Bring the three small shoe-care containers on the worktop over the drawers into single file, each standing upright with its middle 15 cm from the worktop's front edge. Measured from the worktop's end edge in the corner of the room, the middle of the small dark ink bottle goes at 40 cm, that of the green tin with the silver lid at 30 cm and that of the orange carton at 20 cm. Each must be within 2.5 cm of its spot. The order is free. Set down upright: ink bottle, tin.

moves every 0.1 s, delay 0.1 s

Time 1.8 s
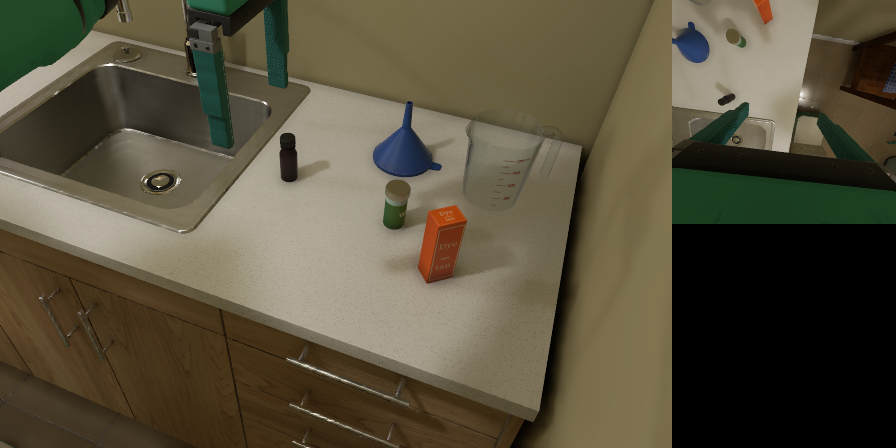C544 R479596395500600500461500408128e433545312

hold
R507505499499498498500
R519513498498494496500
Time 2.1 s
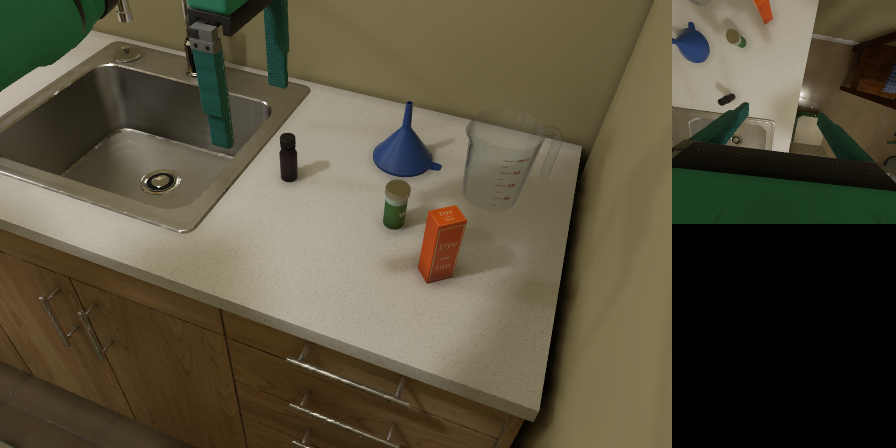C544 R479596395501600500462500408128e433545312

R532521497498490494500
R542527497498487491500
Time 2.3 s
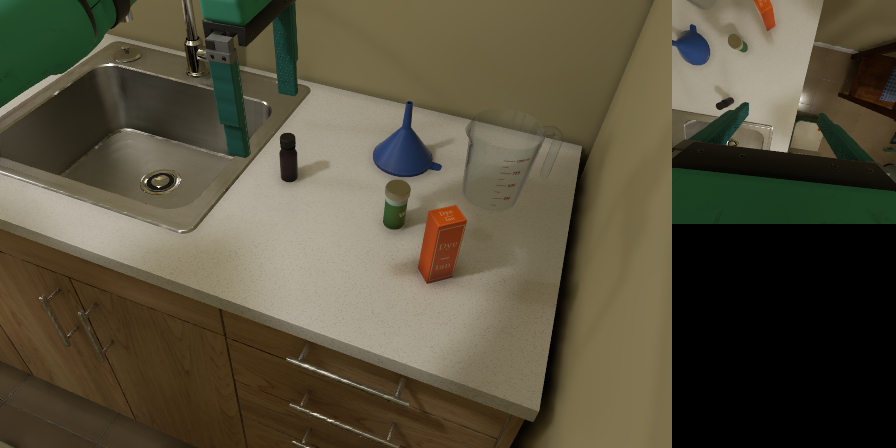C544 R487601394505600498469500405128e435548313

R547530496497486489500
R549531497498485488500
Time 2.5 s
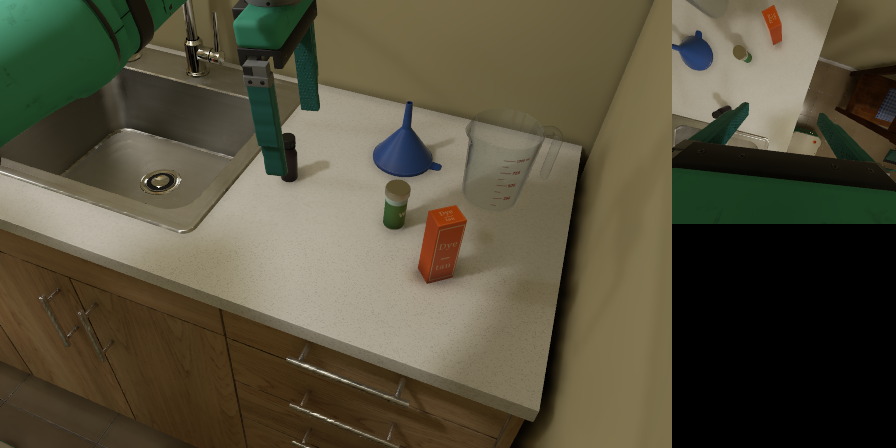C544 R497608393513599497479500402128e437552314

R548532497499485488500
R548532497499485488500
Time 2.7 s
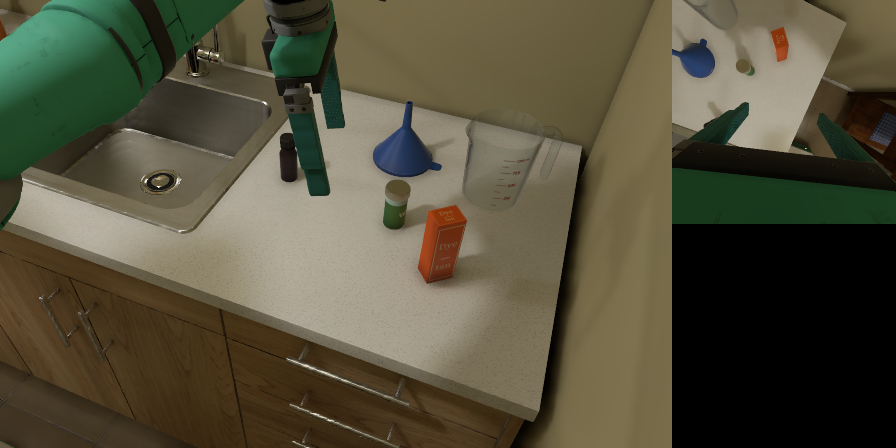C544 R505613393519598498488500401128e438554314

R548532499500485488500
R547533500501485488500
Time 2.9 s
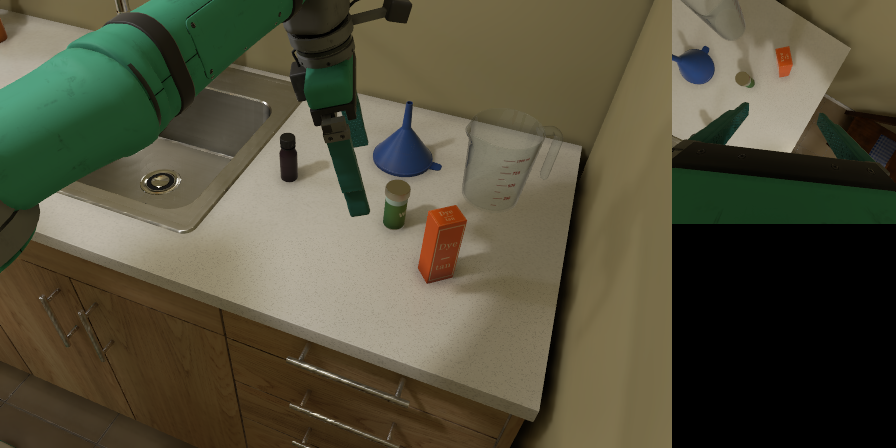C544 R515620392527596500499500400128e439559314

R547534500501485487500
R545535501502485487500
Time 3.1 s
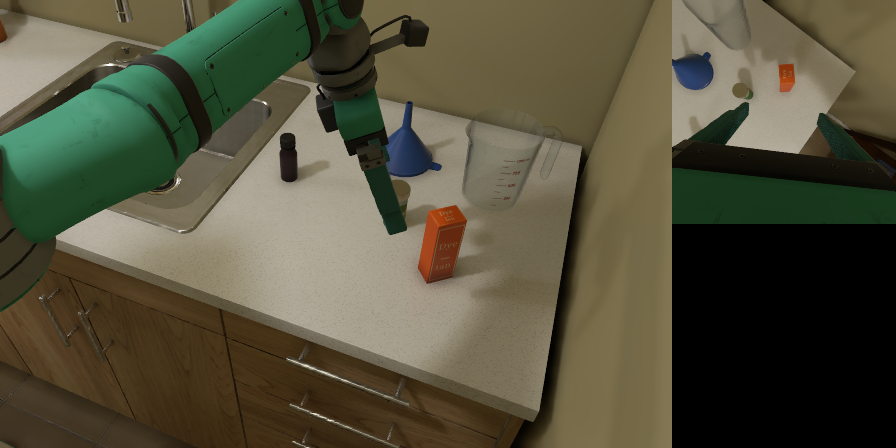C544 R525627392535594504511500401128e440564314

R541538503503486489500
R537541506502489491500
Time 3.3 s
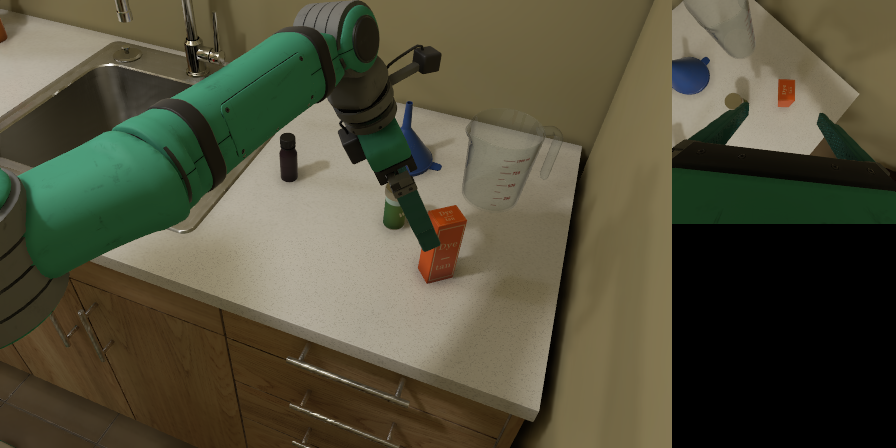C544 R535635392542590509522500402128e441571313

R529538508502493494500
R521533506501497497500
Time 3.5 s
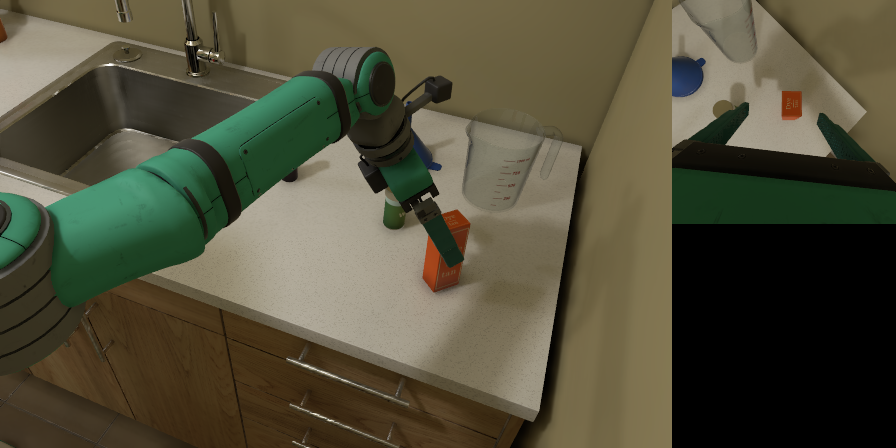C544 R542644394546588514529500404128e442578313

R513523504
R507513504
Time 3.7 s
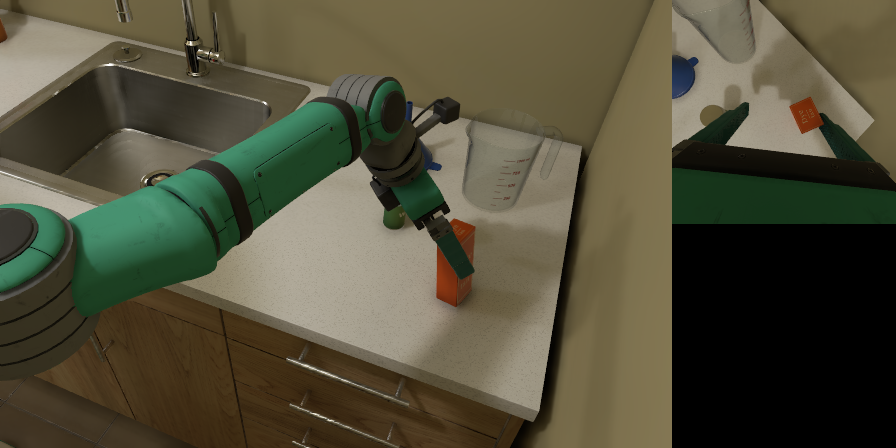C544 R546650395547587515530500405128e443583316

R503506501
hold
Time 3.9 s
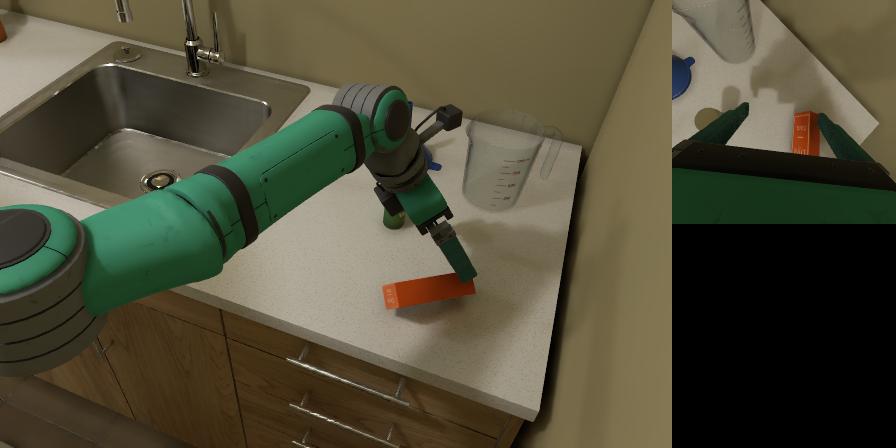C544 R547653395547587515530500405128e444585318

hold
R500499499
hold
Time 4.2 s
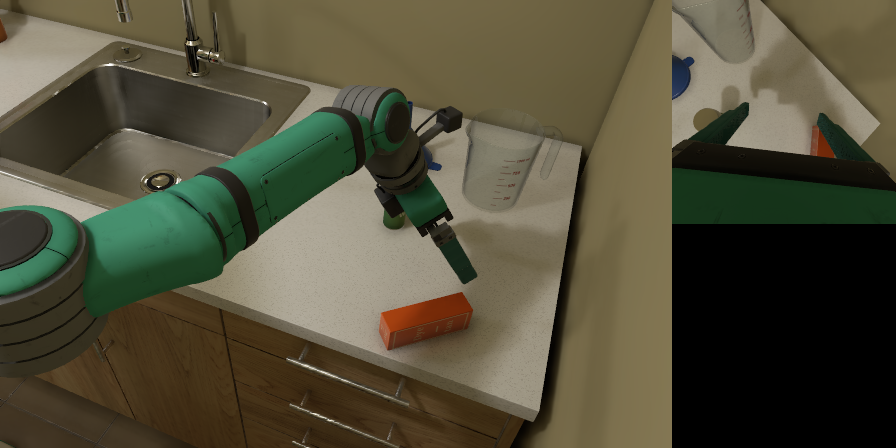C544 R547653395547587515530500405128e444585318

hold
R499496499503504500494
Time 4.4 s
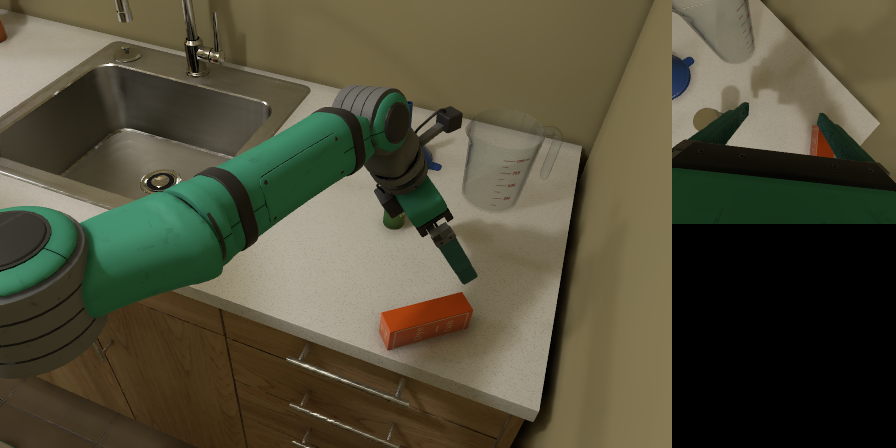C544 R547653395547587515530500405128e444585318

R497492498506510500485
R494488495512520501500
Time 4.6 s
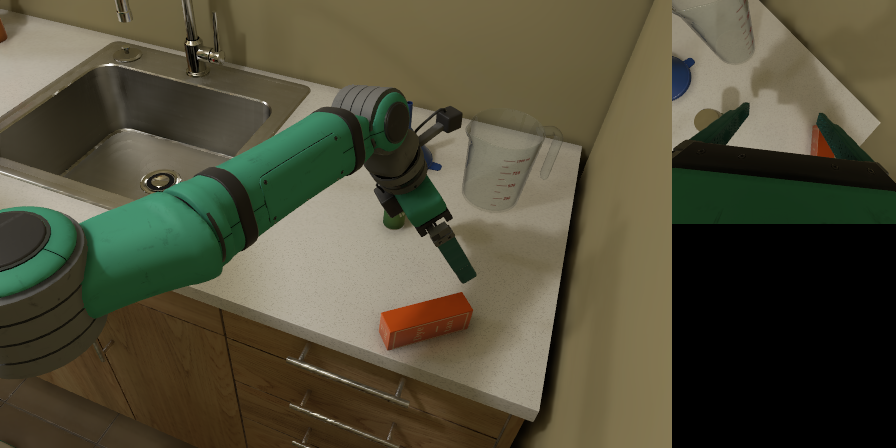C544 R547652395548587515528502404122e444585317

R492487492518529502491
R491489488523535503500e492509476
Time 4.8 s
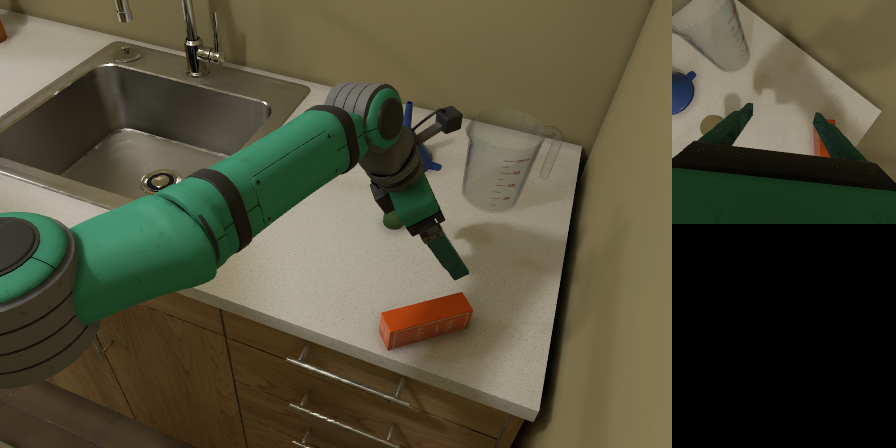C544 R546650394549586515514510401113e443584314

R489491487526539504491e491514475
R490494485527541505500e490517475
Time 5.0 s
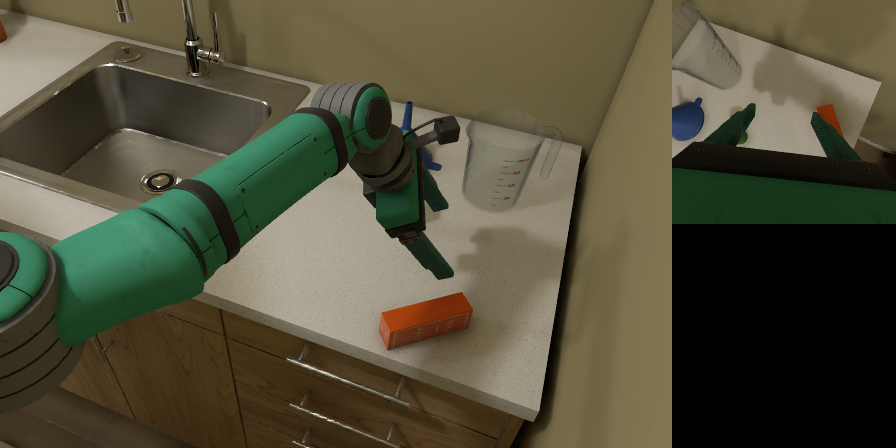C544 R543647391553583517481531407095e440588306

R490496484528541505491
R490498482529541506500
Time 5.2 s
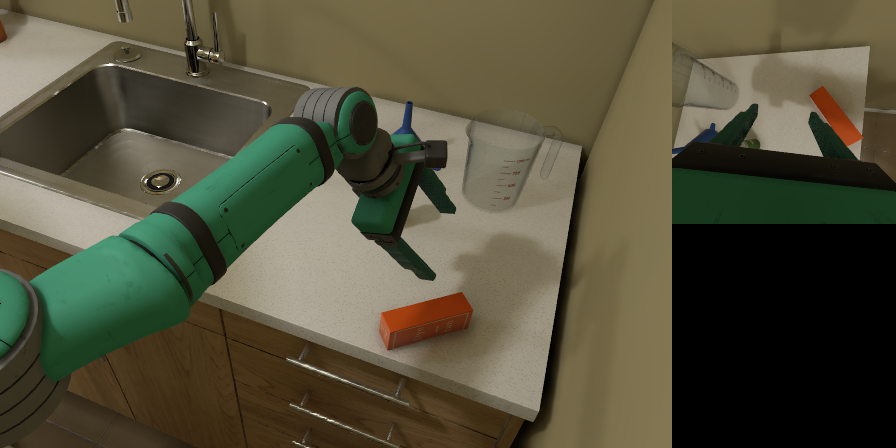C544 R541645388555582517453547425086e438592301

R491499482530541506491
R491501481531541506500
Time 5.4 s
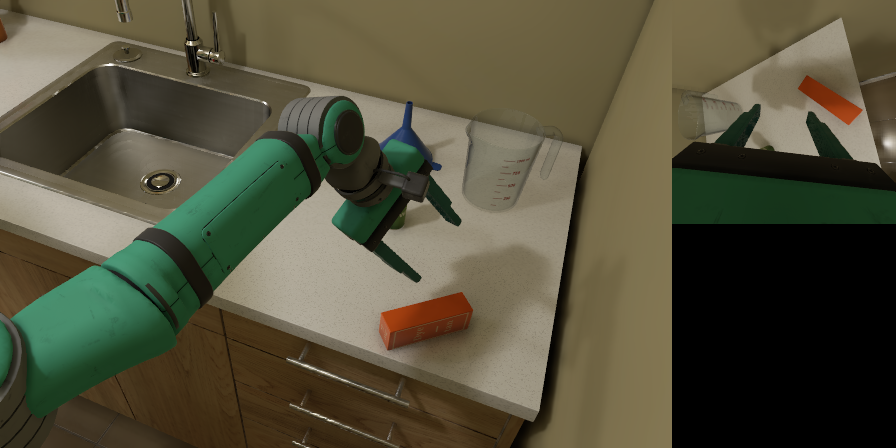C544 R539645384557580518432558455077e435597296

R491502481531540505494e484537482
R491503481531540506500e484541486
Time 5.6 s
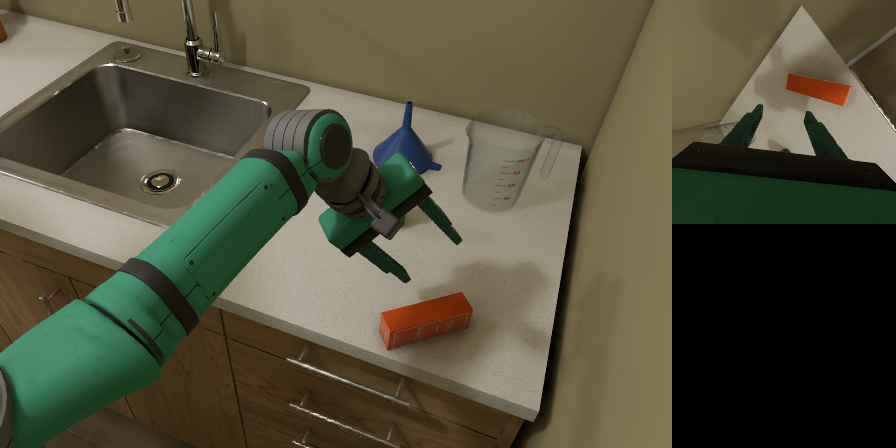C544 R537645381559579519423561483077e433600294

R492504483532539506500
R492504483532538506500
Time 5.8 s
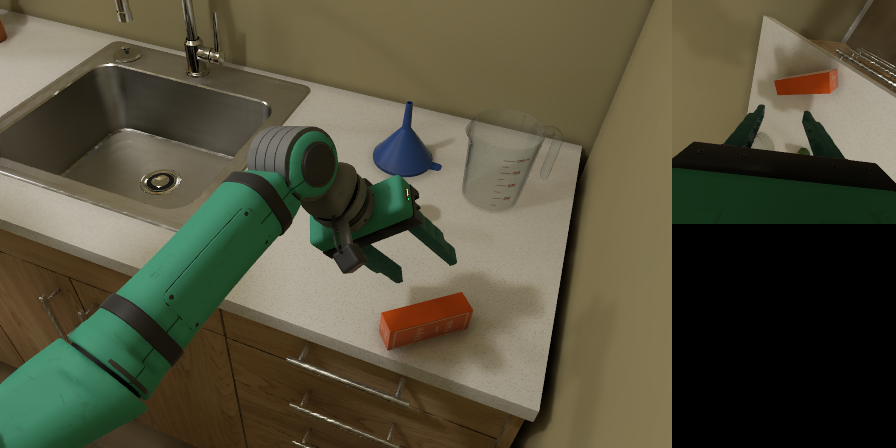C544 R535646376561577519421557521071e430609291

R492506483532536506500
R492507484530534506500
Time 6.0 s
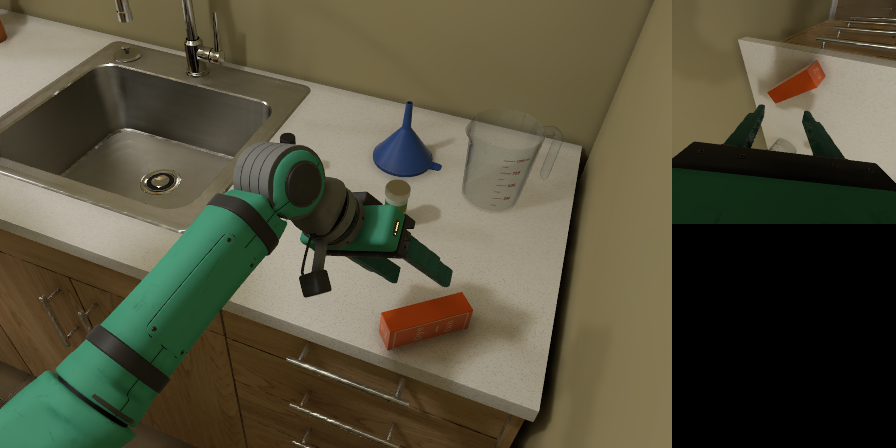C544 R533647372564575520433540563071e424623289

R493507485528531505500
R494505489522524504500
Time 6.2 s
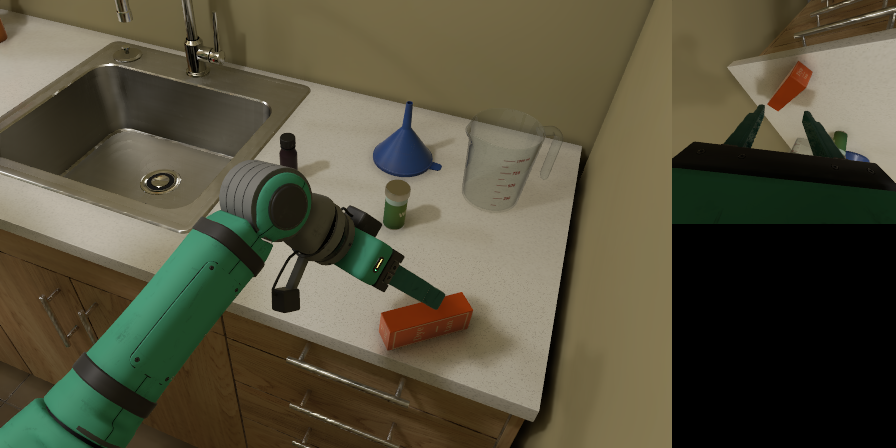C544 R532648369565573520446526580071e422627288

R495505493516517503500
R499503495508509501500
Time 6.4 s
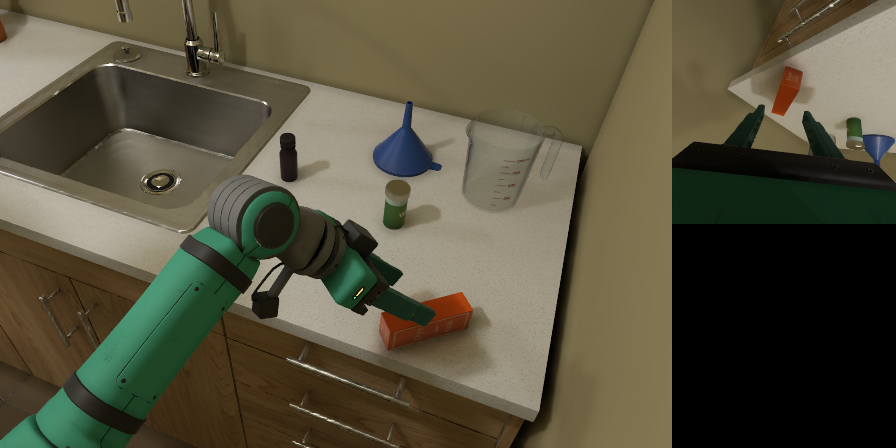C544 R530649367567572521462508592071e418635289

R500501497
R501500499500500500500
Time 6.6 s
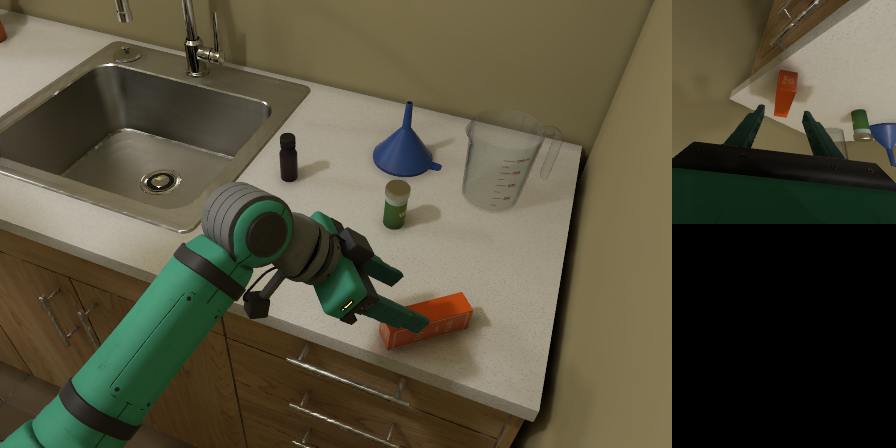C544 R530650366567571521469501595071e416638290

R500500500
R501502500
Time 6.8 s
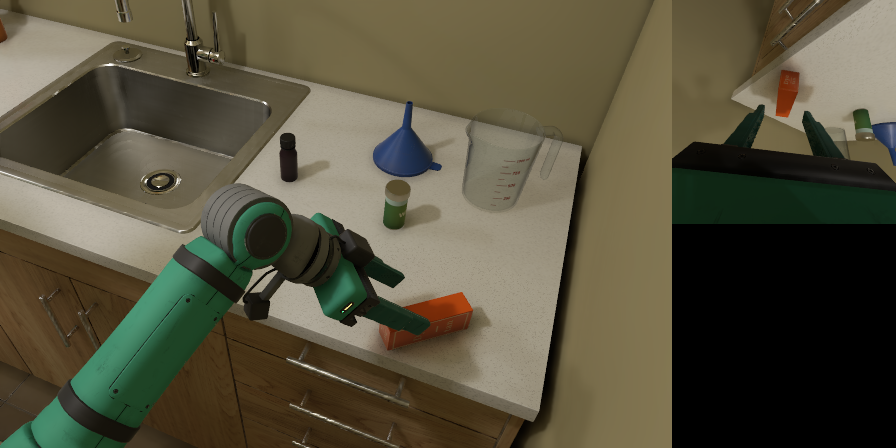C544 R530650365568571521469501595071e416638290

R505510502500501500500
R509520505501502500500
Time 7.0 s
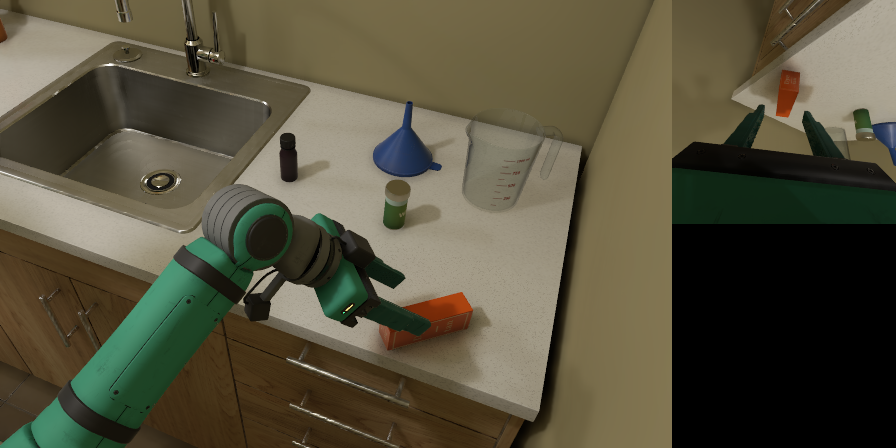C544 R530650365568571521469501595071e416638290

R512527505
R514529503
